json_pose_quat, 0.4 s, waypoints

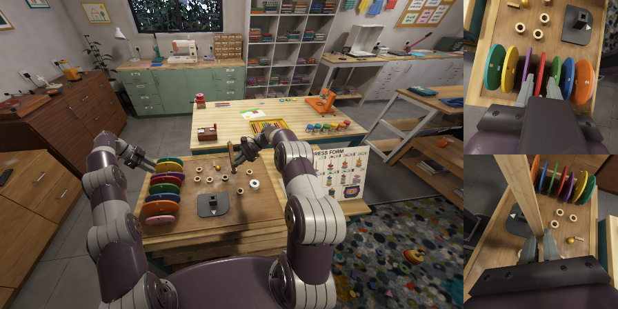R 538 -100 223, -7 71 -70, 90 35 27, 15. L 594 307 195, 0 -54 -84, -100 0 1, 30. Base. Camera 26 -11 782, 71 -10 -69, -14 -99 0
{"right": {"position": [0.538, -0.100, 0.223], "rotation": [0.232, -0.479, -0.787, -0.313], "gripper": 0.015}, "left": {"position": [0.594, 0.307, 0.195], "rotation": [0.201, 0.679, -0.678, 0.198], "gripper": 0.030}, "base": [0.000, 0.000, 0.000]}

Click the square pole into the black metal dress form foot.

{"right": {"position": [0.589, -0.015, 0.196], "rotation": [0.334, -0.628, -0.621, -0.330], "gripper": 0.000}}
